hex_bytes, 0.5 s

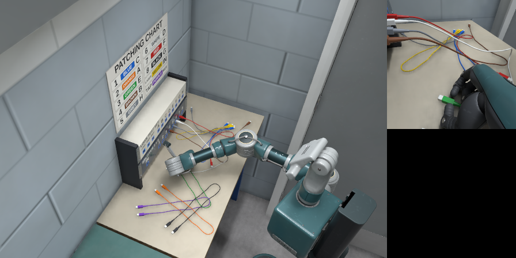R -1 1344 1092, -24 83 51, 85 -7 52, 7, tips 18 30 106, 18 60 108, 7 45 63, -10 41 56, -22 42 51. Base. Camera 1345, 3 72 69, 100 -4 0

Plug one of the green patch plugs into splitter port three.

7E57FE829800800800F038008157FF8008008007FD7F586080180A8578067FE839800800800
